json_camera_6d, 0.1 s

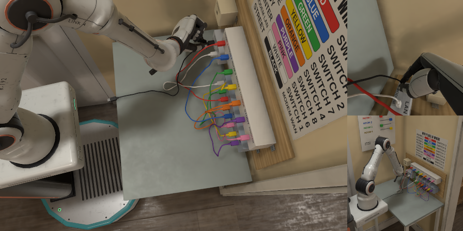R 119 -287 943, 77 5 64, -17 -94 29, 0, tips 24 56 177, 26 76 179, 9 64 89, -14 61 79, -31 59 72. Camera 920, -1 -32 -95
{"arm": {"position": [0.119, -0.287, 0.943], "rotation": [-0.616, 0.329, 0.716, -0.171, -0.943, 0.286], "gripper": 0.000, "thumb": [0.024, 0.056, 0.177], "index": [0.026, 0.076, 0.179], "middle": [0.009, 0.064, 0.089], "ring": [-0.014, 0.061, 0.079], "little": [-0.031, 0.059, 0.072]}}

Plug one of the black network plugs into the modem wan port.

{"arm": {"position": [0.118, -0.287, 0.943], "rotation": [-0.612, 0.329, 0.719, -0.171, -0.943, 0.286], "gripper": 0.000, "thumb": [0.022, 0.064, 0.173], "index": [0.025, 0.069, 0.175], "middle": [0.009, 0.062, 0.096], "ring": [-0.014, 0.059, 0.083], "little": [-0.030, 0.058, 0.076]}}
